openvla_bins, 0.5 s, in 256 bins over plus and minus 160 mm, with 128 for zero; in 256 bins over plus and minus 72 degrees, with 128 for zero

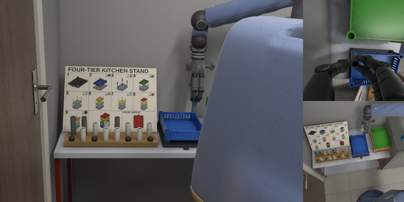R 203 -20 1654, -4 97 26, 10 26 -96, 7, tips 0 -15 176, 15 15 178, -15 13 177. Camera 641, 5 -95 -31

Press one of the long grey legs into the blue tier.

127 132 130 128 128 128 0 128 134 124 128 124 126 128 123 125
